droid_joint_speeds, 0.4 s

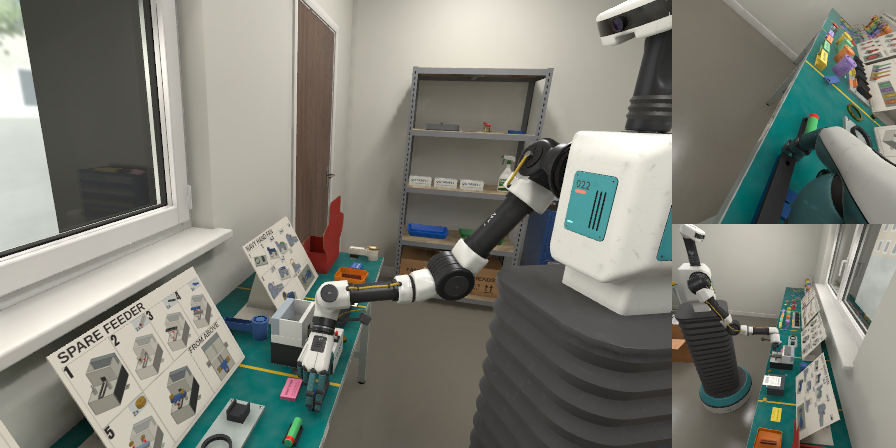R joints 25 12 59 48 -74 -79, 492 -232 771, 1 2 -100, 41 91 2, 96, tips 15 -8 124, 24 102 125, 6 102 125, -10 40 63, -21 40 57. Torso joints 451. Base. Camera 623 529 1424, -19 -94 -27, -98 18 4

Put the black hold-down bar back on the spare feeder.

[-0.21, 0.02, 0.53, -0.09, -0.06, 0.49, 0.16, 0.000, 0.000, 0.000, 0.000, 0.000, 0.000, 0.000, 0.000, 0.000, 0.000, 0.000, -0.008, 0.000, 0.001, -0.007, 0.000, 0.000, 0.000, 0.000]
